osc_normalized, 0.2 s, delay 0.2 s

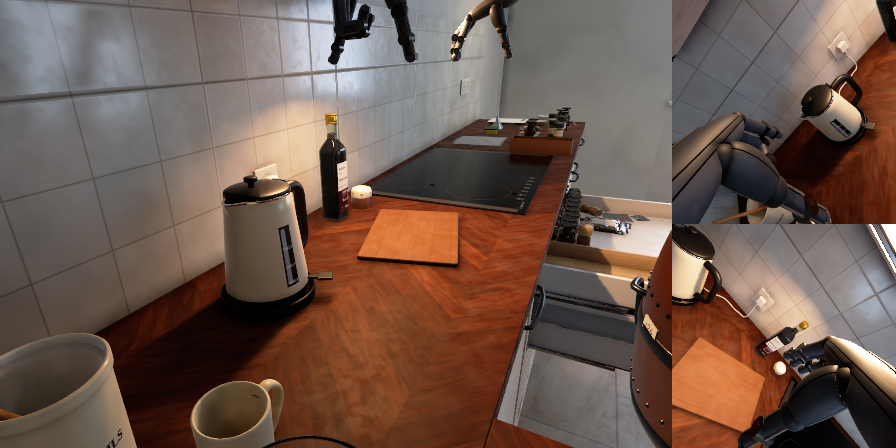R 514 -168 419, 0 0 -100, 100 0 0, 81, tips 13 -10 103, 18 89 104, 3 90 105, -11 90 102. L 540 255 426, 1 -3 -100, -100 -1 -1, 60, tips 13 11 103, 13 -88 104, 5 -36 63, -9 -34 56. Camera 306 717 422, 49 -79 -37, -86 -52 -5

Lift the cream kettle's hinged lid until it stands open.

[0.000, 0.000, 0.000, 0.000, 0.000, 0.000, -1.00, 0.000, 0.000, 0.000, 0.000, 0.000, 0.000, 0.000, 0.000, 0.000, 0.000, 0.000, 0.000, 0.262, -0.176, -0.082, -0.285, -0.120, 0.141, -0.49, 0.000, 0.000, 0.000, 0.000, 0.000, 0.000, 0.000, 0.000, 0.000, 0.000, 0.000, 0.000]
